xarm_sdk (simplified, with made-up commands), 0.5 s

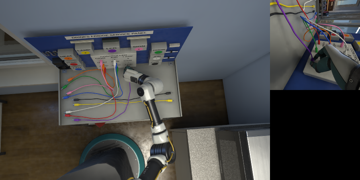R 559 -364 94, 76 -14 -64, 21 98 4, 0, tips 22 39 123, 16 59 126, 6 45 63, -10 43 56, -22 42 51. Base. Camera 236 -290 1270, 17 -6 -98, -32 -95 0
arm.set_servo_cartesian([558.7, -364.1, 93.7, 176.8, 50.0, 165.6])
arm.set_gripper_position(0)
arm.move_thumb(21.6, 39.1, 122.6)
arm.move_index(16.3, 59.3, 125.8)
arm.move_middle(6.5, 45.2, 62.8)
arm.move_ring(-10.0, 42.7, 55.5)
arm.move_little(-21.9, 41.8, 50.7)
base.move(0.0, 0.0, 0.0)

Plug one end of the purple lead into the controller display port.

arm.set_servo_cartesian([554.6, -364.0, 92.8, 177.2, 50.7, 165.4])
arm.move_thumb(19.6, 70.4, 106.3)
arm.move_index(22.8, 23.3, 106.0)
arm.move_middle(6.4, 45.2, 62.7)
arm.move_ring(-10.0, 42.9, 55.2)
arm.move_little(-21.6, 41.8, 50.8)
base.move(0.2, -0.1, 0.0)
